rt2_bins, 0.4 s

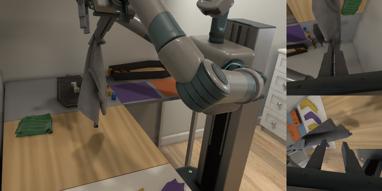R 566 -198 1197, 8 61 -79, -42 -70 -58, 40. L 566 24 1222, 15 -69 -71, 99 11 10, 4. Base. Camera 804 915 1423, -38 -82 -42, -92 40 6

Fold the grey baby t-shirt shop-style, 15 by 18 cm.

0 125 120 120 151 163 101 175 128 127 138 127 127 129 255 128 128 128
